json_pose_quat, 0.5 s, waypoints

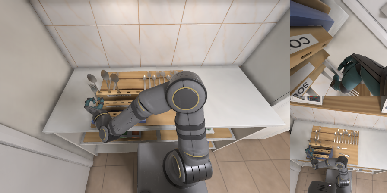R 357 386 142, 100 -2 -6, 2 100 0, 7, tips 14 25 91, 15 53 91, 5 37 60. Base. Head -2 53. Camera 13 157 594, 60 -2 -80, -3 -100 0
{"arm": {"position": [0.357, 0.386, 0.142], "rotation": [0.686, 0.007, 0.728, -0.007], "gripper": 0.007, "thumb": [0.014, 0.025, 0.091], "index": [0.015, 0.053, 0.091], "middle": [0.005, 0.037, 0.060]}, "base": [0.000, 0.000, 0.000], "head": [-0.034, 0.927]}

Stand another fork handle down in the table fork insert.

{"arm": {"position": [0.338, 0.386, 0.142], "middle": [0.005, 0.037, 0.062]}}
